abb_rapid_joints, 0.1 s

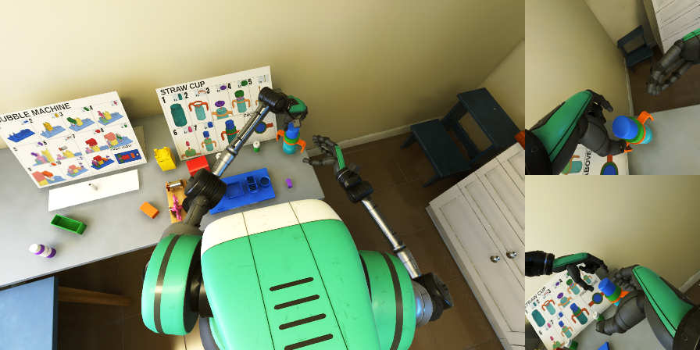R joints 9 45 -24 116 37 -19 89, 519 -102 983, 32 92 -24, 94 -33 -1, 81, tips 15 -1 124, 21 95 125, 4 95 125, -13 95 122, -27 93 108. L joints 64 2 -39 62 44 -74 -12, 629 -37 980, 2 2 -100, -68 74 0, 41, tips 15 -9 124, 15 -85 125, 7 -44 74, -10 -40 65, -22 -40 58. Torso joints 289. Base. Camera -17 25 1849, 44 4 -90, 9 -100 0
T_ROB_R: MoveAbsJ [9.0,45.3,-23.7,116.4,36.5,-18.6,88.7], vmax, fine, tool0;
T_ROB_R: g_MoveTo 81.3;
T_ROB_R: Set_thumb [15.2,-1.3,124.1];
T_ROB_R: Set_index [21.0,95.3,125.4];
T_ROB_R: Set_middle [3.6,94.8,125.1];
T_ROB_R: Set_ring [-13.0,95.4,121.8];
T_ROB_R: Set_little [-26.8,93.3,107.6];
T_ROB_L: MoveAbsJ [64.5,2.4,-39.3,62.3,43.6,-74.0,-12.4], vmax, fine, tool0;
T_ROB_L: g_MoveTo 40.6;
T_ROB_L: Set_thumb [15.0,-8.8,124.5];
T_ROB_L: Set_index [14.9,-85.0,125.4];
T_ROB_L: Set_middle [6.6,-43.8,74.1];
T_ROB_L: Set_ring [-9.9,-40.2,65.4];
T_ROB_L: Set_little [-21.7,-39.7,58.3];
Set_torso [289.3];
Set_base [0.0,0.0,0.0];

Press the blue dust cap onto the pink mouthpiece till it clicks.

T_ROB_R: MoveAbsJ [8.9,45.2,-23.6,116.5,36.4,-18.7,88.7], vmax, fine, tool0;
T_ROB_R: g_MoveTo 81.7;
T_ROB_R: Set_thumb [15.3,-1.4,124.0];
T_ROB_R: Set_index [21.0,95.5,125.3];
T_ROB_R: Set_ring [-13.0,95.5,121.8];
T_ROB_R: Set_little [-27.7,96.0,107.0];
T_ROB_L: MoveAbsJ [63.8,6.2,-39.2,72.0,44.9,-79.5,-8.3], vmax, fine, tool0;
T_ROB_L: g_MoveTo 41.1;
T_ROB_L: Set_thumb [14.9,-9.0,124.5];
T_ROB_L: Set_index [14.8,-85.2,125.4];
T_ROB_L: Set_middle [6.6,-43.8,74.2];
T_ROB_L: Set_ring [-9.9,-40.3,65.4];
T_ROB_L: Set_little [-21.5,-39.7,58.4];
Set_base [0.0,0.1,0.0];
